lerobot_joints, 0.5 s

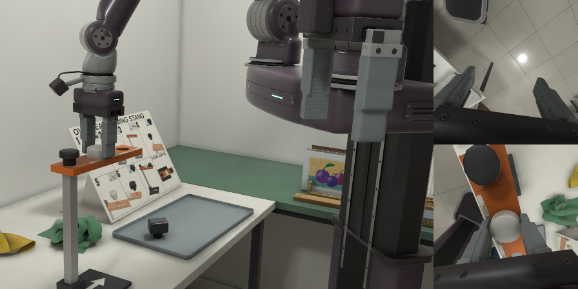R joints -12 28 44 77 1 30 148, 464 -105 1090, 1 1 -100, 68 -74 0, 46. L joints 55 11 10 116 1 42 -56, 251 458 1258, 0 -1 -100, 0 100 -1, 94. Torso joints 946. Base. Camera 492 868 1333, -27 -94 -23, -96 27 4
{"right_j1.pos": -11.5, "right_j2.pos": 27.8, "right_j3.pos": 43.6, "right_j4.pos": 77.3, "right_j5.pos": 0.7, "right_j6.pos": 30.3, "right_j7.pos": 148.3, "right_grip.pos": 49, "left_j1.pos": 55.2, "left_j2.pos": 11.1, "left_j3.pos": 10.3, "left_j4.pos": 116.5, "left_j5.pos": 0.7, "left_j6.pos": 42.4, "left_j7.pos": -55.9, "left_grip.pos": 100, "t1.pos": 946.2, "forward.pos": 0.0, "left.pos": 0.0, "turn_left.pos": 0.0}

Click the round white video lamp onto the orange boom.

{"right_j1.pos": -11.5, "right_j2.pos": 28.7, "right_j3.pos": 43.4, "right_j4.pos": 76.7, "right_j5.pos": 1.0, "right_j6.pos": 30.7, "right_j7.pos": 148.0, "right_grip.pos": 66, "left_j1.pos": 55.1, "left_j2.pos": 11.3, "left_j3.pos": 10.3, "left_j4.pos": 116.3, "left_j5.pos": 0.7, "left_j6.pos": 42.3, "left_j7.pos": -55.7, "left_grip.pos": 100, "t1.pos": 946.6, "forward.pos": -0.2, "left.pos": -0.1, "turn_left.pos": 0.0}
